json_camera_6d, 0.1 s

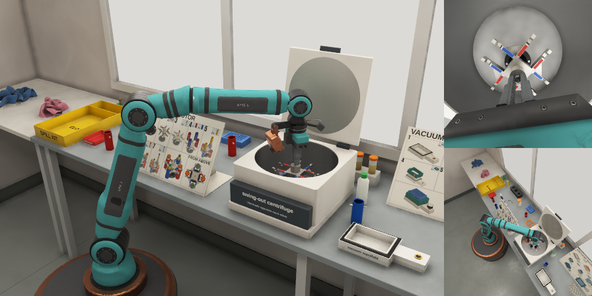R 272 46 1677, 3 90 43, 24 41 -88, 12. Base. Camera 1773, -3 -90 -44
{"arm": {"position": [0.272, 0.046, 1.677], "rotation": [0.969, -0.131, 0.207, 0.243, 0.415, -0.877], "gripper": 0.012}, "base": [0.000, 0.000, 0.000]}

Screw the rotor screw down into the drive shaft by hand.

{"arm": {"position": [0.272, 0.046, 1.678], "rotation": [0.969, -0.137, 0.204, 0.243, 0.415, -0.877], "gripper": 0.022}, "base": [0.000, 0.000, 0.000]}
